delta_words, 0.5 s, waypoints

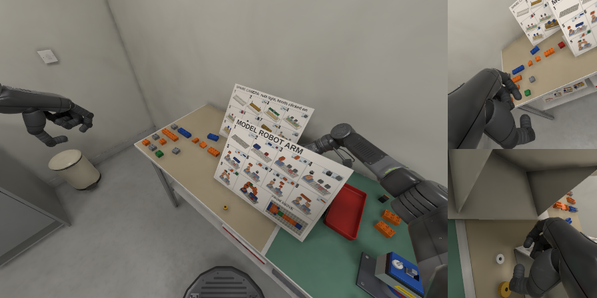R 335 571 471, -3 97 24, -100 0 -9, 17, tips 17 24 106, 17 70 107, 6 43 74, -10 40 66, -21 39 60. L -362 255 295, 0 100 0, -51 0 -86, 15, tips 17 -26 107, 17 -68 108, 6 -43 74, -10 -40 66, -22 -39 59. Base. Head 0 45. Camera 1470, 0 71 71, 100 0 0

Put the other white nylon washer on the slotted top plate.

R down 44 near 1 ccw 4 close 1t500501500i500499500m500500500r499500500l501500500 L right 0 tipaway 0 open 1t500500500i500500500m500500500l500500500 B500500500 E500500
